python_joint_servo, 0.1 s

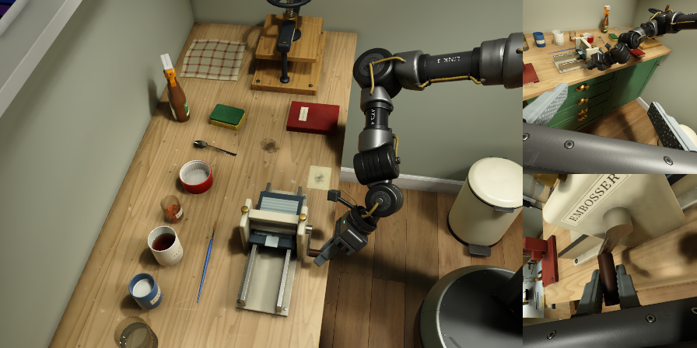R joints 51 56 -78 111 -24 -60 -23, 589 -347 49, 75 -10 -66, -58 -58 -57, 19. L joints 65 48 -49 128 -51 10 -96, 446 72 331, 8 -92 -39, -100 -7 -3, 110. Torso joints 846. Camera 924 24 1068, -28 -52 -81, -83 55 -7
right.servo_j([0.892, 0.974, -1.361, 1.940, -0.414, -1.050, -0.403])
right.gripper.move(0.019)
left.servo_j([1.139, 0.829, -0.852, 2.242, -0.886, 0.166, -1.674])
left.gripper.move(0.110)
torso.move(0.846)

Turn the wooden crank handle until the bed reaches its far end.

right.servo_j([0.955, 0.962, -1.250, 1.996, -0.762, -1.066, -0.160])
right.gripper.move(0.015)
left.servo_j([1.138, 0.829, -0.852, 2.247, -0.885, 0.162, -1.672])
